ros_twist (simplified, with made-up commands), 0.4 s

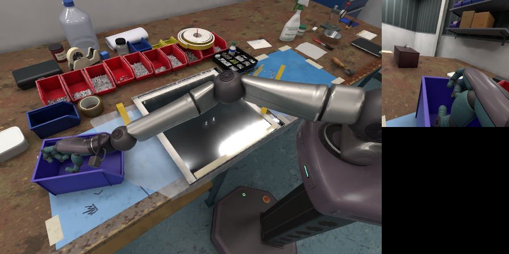R 860 160 99, 49 45 -75, 86 -10 50, 24, tips 16 19 107, 17 74 107, 6 43 74, -10 40 66, -22 39 59. Camera 431 361 680, 7 -62 -78, -98 -19 6

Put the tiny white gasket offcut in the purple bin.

twist: {linear: {x: -0.125, y: -0.027, z: 0.134}, angular: {x: 0.55, y: 0.62, z: -0.17}}
gripper: {position: 0.024}
thumb: {thumb_x: 0.000, thumb_y: 0.000, thumb_z: 0.000}
index: {index_x: 0.000, index_y: 0.000, index_z: 0.000}
middle: {middle_x: 0.000, middle_y: 0.000, middle_z: 0.000}
ring: {ring_x: 0.000, ring_y: 0.000, ring_z: 0.000}
little: {little_x: 0.000, little_y: 0.000, little_z: 0.000}
